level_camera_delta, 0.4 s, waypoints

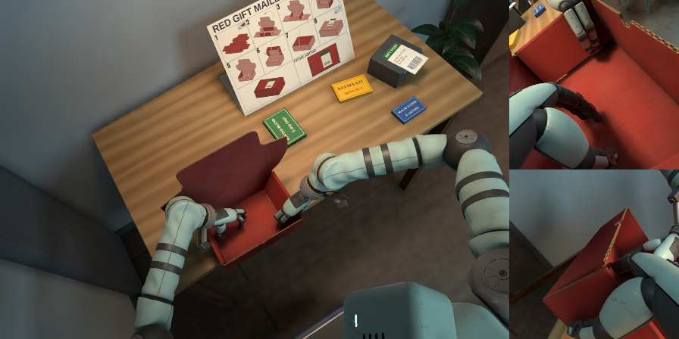R -19 1005 327, -14 99 4, -86 -10 -49, 37, tips 13 14 105, 18 64 105, 4 64 105. L -186 1009 289, -2 98 -21, -80 -14 -59, 42, tips 13 -18 104, 18 -63 105, 2 -83 104. Base. Camera 1811, -11 90 42, 99 12 0

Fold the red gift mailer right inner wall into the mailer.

R503502501500500500467t502525493i500484496m500492498 L501516492495500502501t499508500i500496501m502519501 B500500500
